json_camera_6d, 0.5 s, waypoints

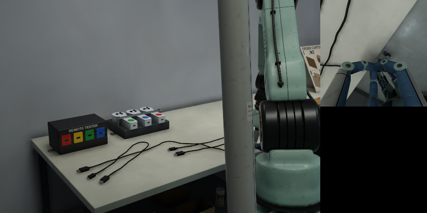R 339 148 1265, -11 93 36, 58 36 -73, 0, tips 0 -4 134, 6 4 135, -6 3 133. Base. Camera 525, 1 -96 -29
{"arm": {"position": [0.339, 0.148, 1.265], "rotation": [0.809, -0.130, 0.574, 0.578, 0.357, -0.734], "gripper": 0.000, "thumb": [0.000, -0.004, 0.134], "index": [0.006, 0.004, 0.135], "middle": [-0.006, 0.003, 0.133]}, "base": [0.000, 0.000, 0.000]}

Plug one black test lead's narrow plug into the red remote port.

{"arm": {"position": [0.319, 0.162, 1.217], "rotation": [0.792, -0.068, 0.607, 0.596, 0.298, -0.745], "gripper": 0.035, "thumb": [0.000, 0.022, 0.108], "index": [-0.025, -0.015, 0.092], "middle": [0.023, -0.014, 0.095]}, "base": [0.000, 0.000, 0.000]}
